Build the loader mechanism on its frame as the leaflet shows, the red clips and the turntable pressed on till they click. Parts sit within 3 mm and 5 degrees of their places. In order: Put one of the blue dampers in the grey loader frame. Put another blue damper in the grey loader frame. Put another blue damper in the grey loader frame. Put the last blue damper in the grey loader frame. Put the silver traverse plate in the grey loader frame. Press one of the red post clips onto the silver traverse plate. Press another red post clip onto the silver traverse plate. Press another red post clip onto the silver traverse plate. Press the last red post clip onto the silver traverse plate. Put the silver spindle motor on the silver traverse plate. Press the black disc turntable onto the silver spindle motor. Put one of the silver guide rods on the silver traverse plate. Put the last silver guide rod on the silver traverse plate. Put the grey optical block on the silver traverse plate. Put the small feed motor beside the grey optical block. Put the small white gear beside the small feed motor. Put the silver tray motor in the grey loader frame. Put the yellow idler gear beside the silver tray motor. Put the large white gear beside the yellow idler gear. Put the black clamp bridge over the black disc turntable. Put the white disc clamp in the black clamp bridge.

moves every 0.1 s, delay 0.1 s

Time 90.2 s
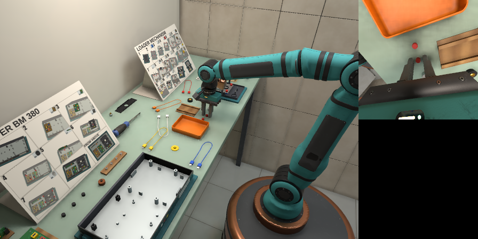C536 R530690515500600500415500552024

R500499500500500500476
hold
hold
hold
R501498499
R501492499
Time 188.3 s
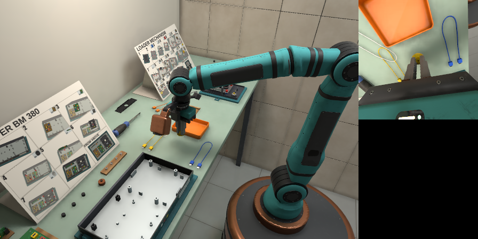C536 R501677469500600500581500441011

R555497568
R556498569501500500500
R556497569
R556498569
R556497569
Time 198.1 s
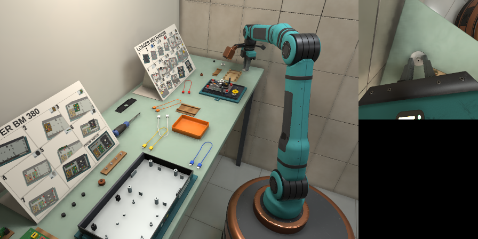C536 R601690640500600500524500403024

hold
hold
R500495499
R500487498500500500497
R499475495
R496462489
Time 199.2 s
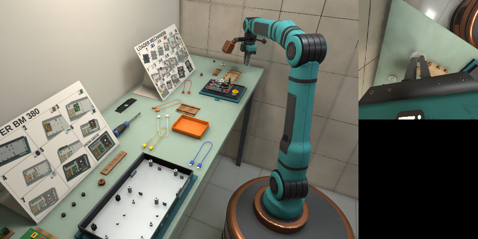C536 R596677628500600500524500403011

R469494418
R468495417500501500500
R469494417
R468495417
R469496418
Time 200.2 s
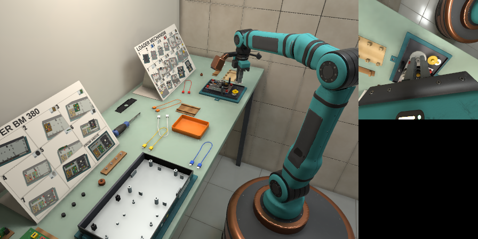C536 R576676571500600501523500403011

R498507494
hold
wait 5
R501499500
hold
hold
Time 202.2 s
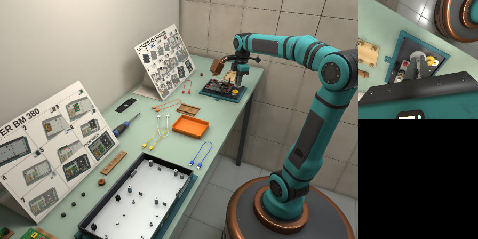C536 R575679569500600500523500403011

R501507499
R501507499
R500507499
R500509499
R500510499
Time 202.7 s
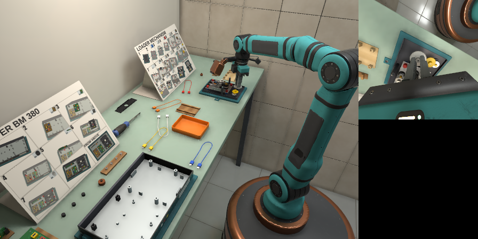C536 R575680570500600500523500403011

hold
hold
hold
R501499499500500500508
hold
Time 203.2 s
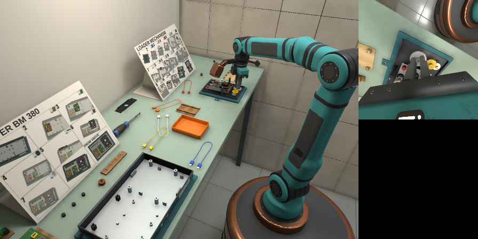C536 R575683569500600500523500403011

hold
R500493499501499500500
R500485499
R495473495500498500500
R487463489500496500500
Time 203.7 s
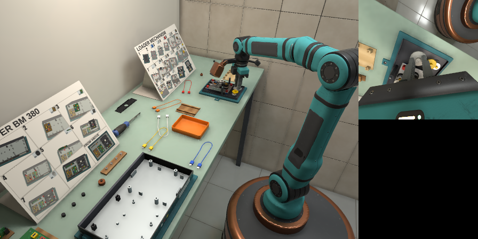C536 R575682570500600500524500403019

R470464478500494500500
R453473468500492500500
R436485462500490500500
R424493462500488500500
R417497465500487500500
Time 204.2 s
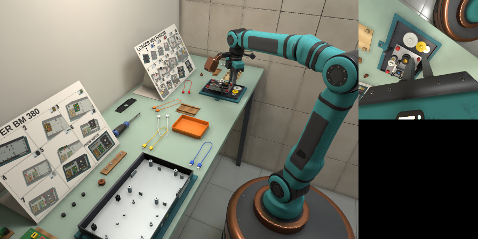C536 R564671561500600500531500405019

R413499469499486501500
R412500472499485501500
R410500474499484501500
R410500476500484501500
R409499477500484501500
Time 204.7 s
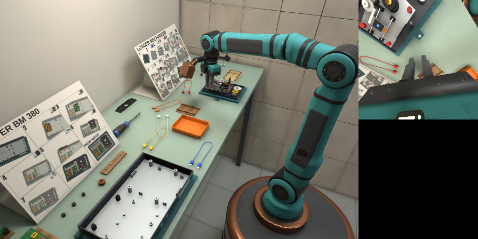C536 R532671549501600500548500412019

R409500479500484501500
R408500480499484501500
R408500482499484501500
R408500484499484501500
R408500486500484501500
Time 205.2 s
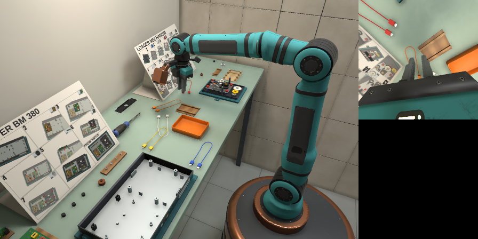C536 R497670541501600500565500424019

R408500487500484501500
R408500490500485501500
R408500492499486501500
R408500498499487501500
R410501503500487501500
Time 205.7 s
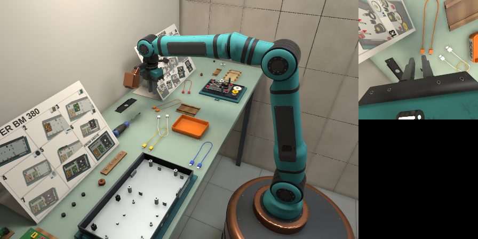C536 R462670536501600500579500439019

R421508508500489501500
R436518510500491501500
R457525509500494501500
R477527507500496501500
R491520503
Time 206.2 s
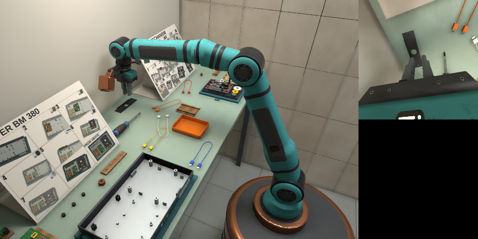C536 R433675537500600500587500451019

R498511501
hold
hold
R501500500500500500500
hold
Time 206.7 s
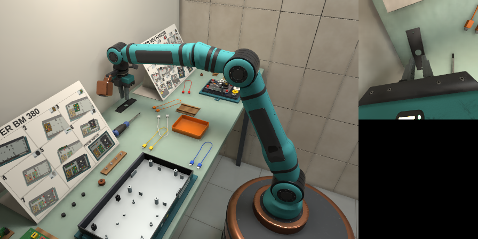C536 R430680538500600500588500453019

hold
hold
hold
R502498500
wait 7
R502511501500500500531
R502523501
R502527501
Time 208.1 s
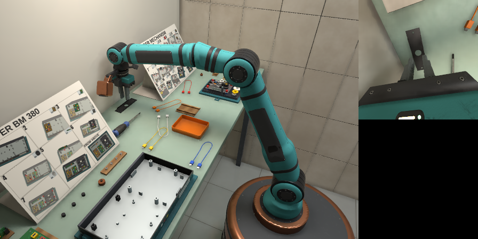C536 R430681538500600500588500453033

R502521500
R502514500
R502509500
R501507500
hold
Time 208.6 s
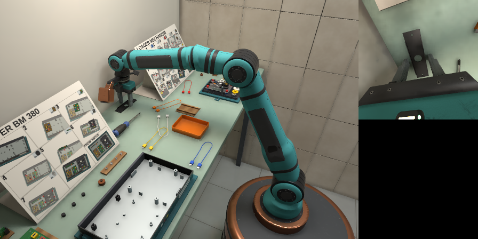C536 R430689538500600500588500453050

R501502499
hold
hold
hold
R501498500500500500476
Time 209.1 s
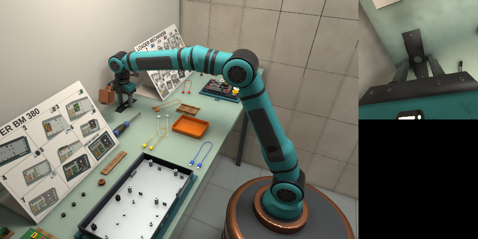C536 R430691538500600500588500453050

hold
hold
hold
R501497500
R502490500
R503479499
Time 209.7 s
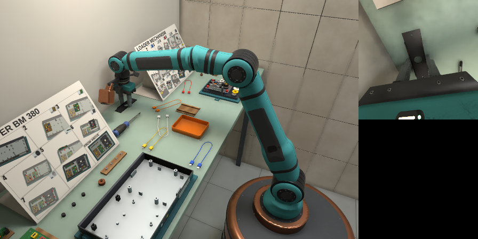C536 R430691538500600500588500453037

R509461497
R518447494
R537445489
R555454484
R573471483500499500500
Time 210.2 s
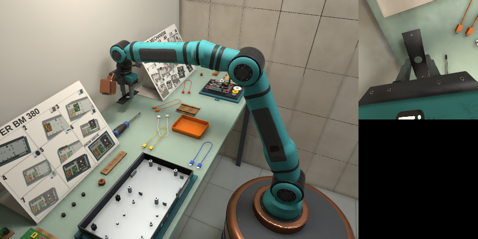C536 R436676536500600500588500453037

R584484485
R590492493
R592496502
R592497512
R592497520
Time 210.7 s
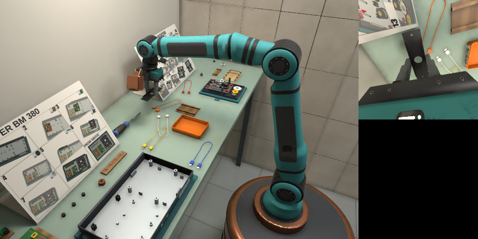C536 R468670534500600500589500454037

R591497526500499499500
R590496530
R588496534
R587496537
R586497540
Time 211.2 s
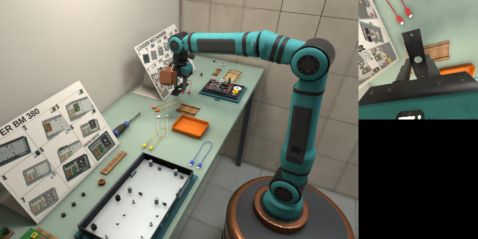C536 R502670545500600500589500454037

R585497542
R584497543501499499500
R584496544
R584497542
R584497539
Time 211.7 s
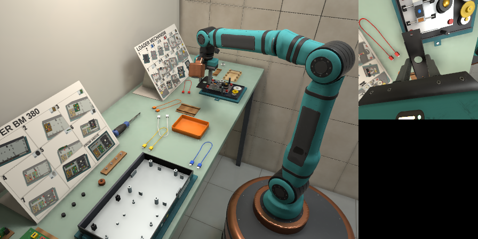C536 R533669561499600500589500455037

R576499532
R566502524
R546507515500500499500
R527511509
R512510504
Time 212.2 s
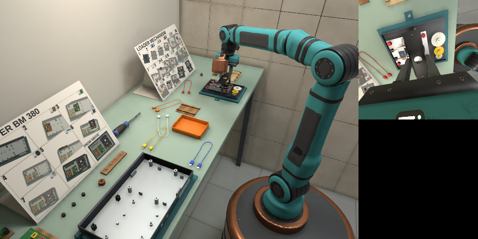C536 R559670572500600500590500456037

hold
hold
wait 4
R499499499
hold
hold
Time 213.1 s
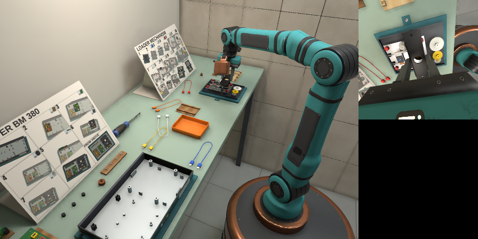C536 R560672573500600500590500455037

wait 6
R500500498501500500500
R500502498501500499500
R500504498
R500505498501500499500
R500506499
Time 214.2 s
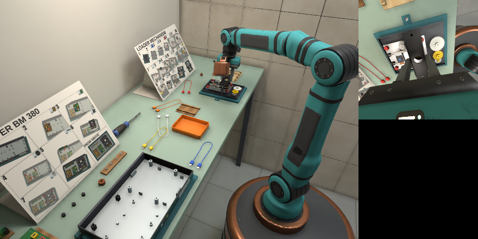C536 R560673573501600500590499456037

R501506499
R501506499
R501506499
hold
hold
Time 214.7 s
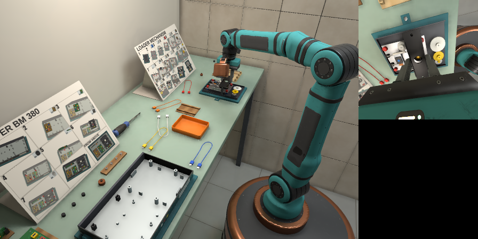C536 R560675573501600500590499456037

hold
R500500499500500500514
R500500499500500500508
hold
hold
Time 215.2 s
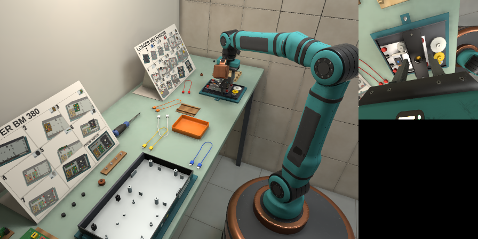C536 R560676573501600501590499456045

R501498499
R501492500500501500500
R501485503500503500500
R502482518500508500500
R504483536500515500500
R506488558500524500500
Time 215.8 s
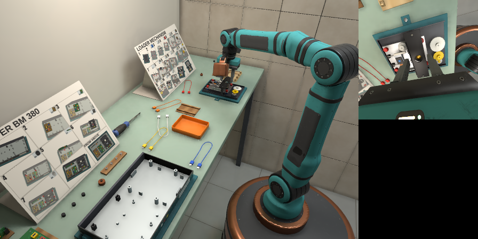C536 R560674574501600501588499453045

R508493574500533500500
R510496585500540500500
R510498589501545500500
R510498590501548500500
R510499590501550501500
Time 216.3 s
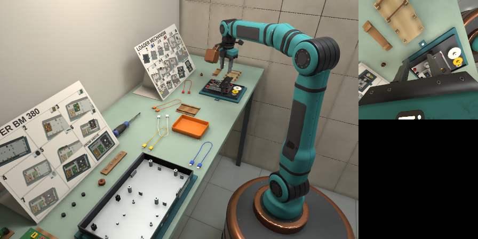C536 R562671600501600499562499421045

R510499591501550501500
R510499591501549501500
R510500589501546500500
R509501586502542500500
R508510572502535500500
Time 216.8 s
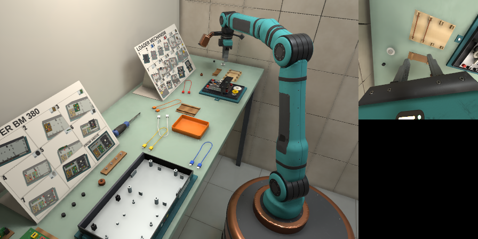C536 R565670635500600499501499400045

R506520555502527500500
R504526534501518500500
R501525517501511500500
R500517506
hold
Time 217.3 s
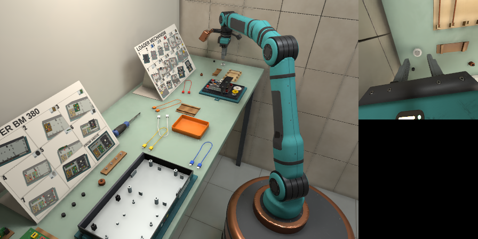C536 R567678657500600499465499406045

R500502499
hold
R499499499
hold
hold
hold
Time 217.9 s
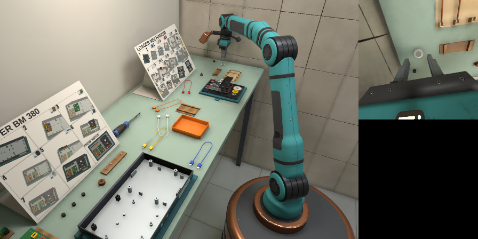C536 R567680657500600500464500407045

hold
R499498498
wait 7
R500504498500500500483
R500510498
R501517498
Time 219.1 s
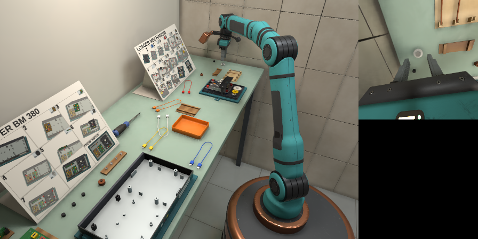C536 R567680657500600500464500407044

R501520498
R501519498
R500514498
R499508499
hold
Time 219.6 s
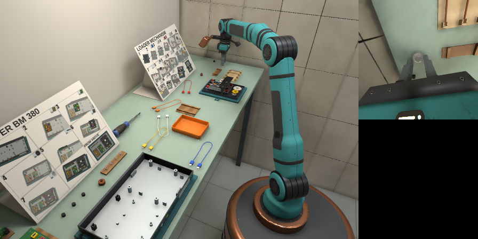C536 R567687657500600500464500407028

hold
R500499499
hold
hold
R500498498500500500482
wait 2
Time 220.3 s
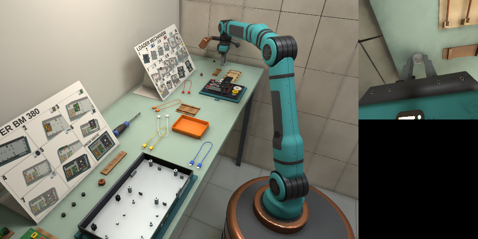C536 R567689657500600500464500407027

hold
R500494499
R500487499500500500495
R500472497
R499455493
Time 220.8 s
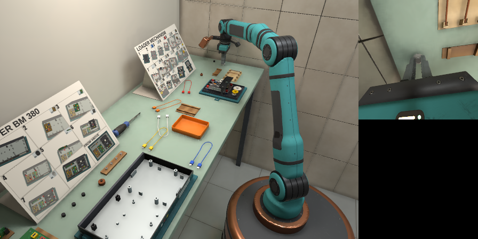C536 R567687657500600500464500407015

R498447483
R497451470
R495465453
R493479437
R492488424
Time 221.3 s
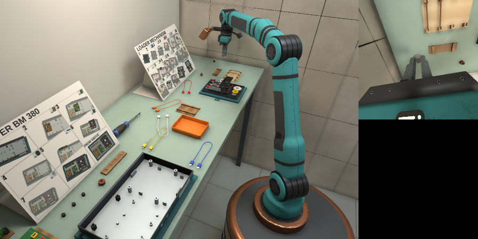C536 R566671648500600500464500407015

R491493416
R491495412500500500500
R491495410
R491495410
R491495410
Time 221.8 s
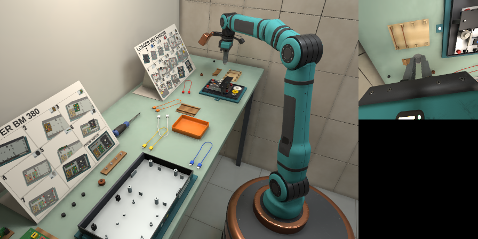C536 R564669616500600500464500407015

R491496411
R491496413
R492498419
R493501431
R495506448
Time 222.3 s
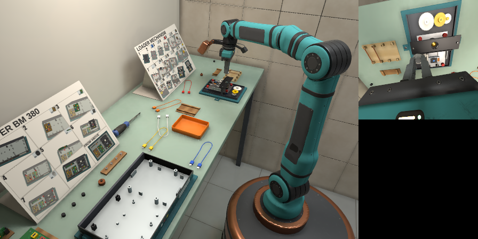C536 R561668583500600501464501407015

R497510468
R499510484
R499507493
hold
hold
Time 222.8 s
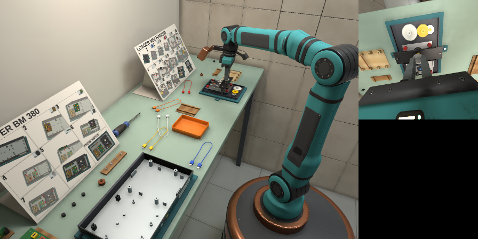C536 R560671573500600500464500407015

hold
hold
R501499500
hold
R502500501
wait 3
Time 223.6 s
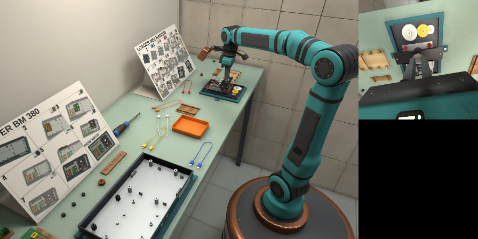C536 R560671573500600500464500407015

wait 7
R500500499
R500502499
R500503499
R500504499
R500505499
R500506499
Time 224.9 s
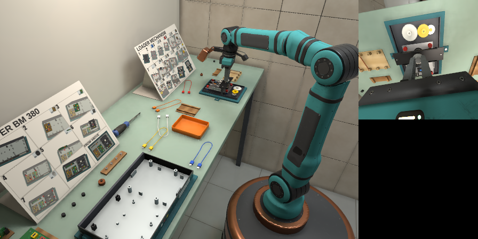C536 R560672573500600500464500407015

R500506499
R500505499
hold
hold
R501500499
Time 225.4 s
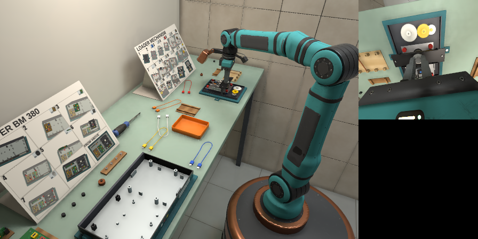C536 R560675573500600500464500407015

hold
hold
R500500499500500500514
R500500499500500500508
hold
hold
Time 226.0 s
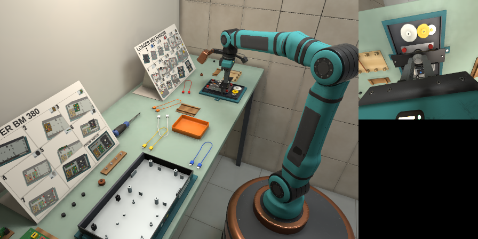C536 R560675573500600500464500407023

R501496499
R501490499
R501479499
R500463499
R500449499
R501442499
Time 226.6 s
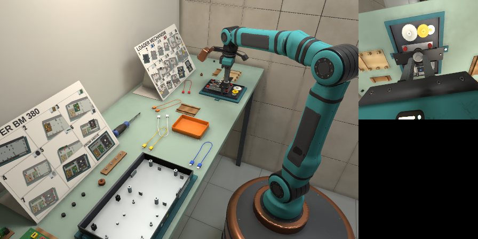C536 R560671573500600500464500407023

R502444498
R504456498
R507468496
R512478493
R516486491
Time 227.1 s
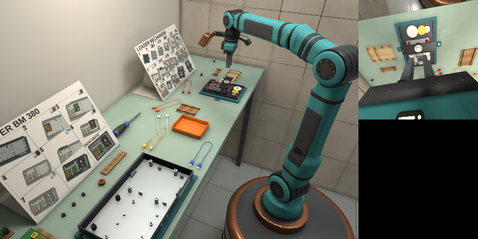C536 R561652573500600500464500407023

R515495491
R511501494
hold
hold
hold
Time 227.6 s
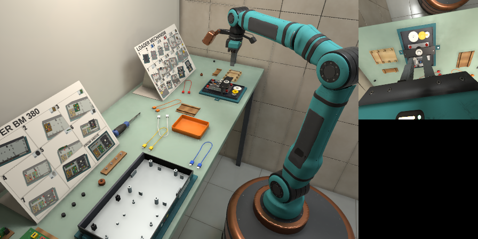C536 R565650570500600500464500407023

hold
hold
hold
R500499498
hold
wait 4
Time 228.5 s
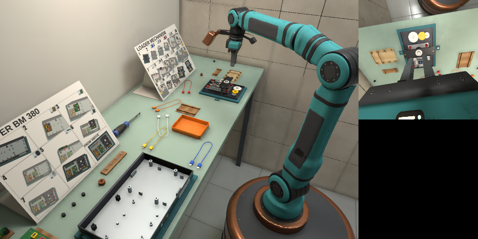C536 R566650570500600500464500407023

hold
hold
hold
hold
hold
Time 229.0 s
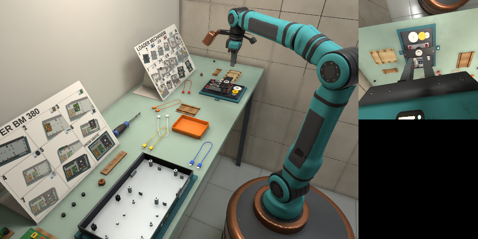C536 R566650570500600500464500407023

done
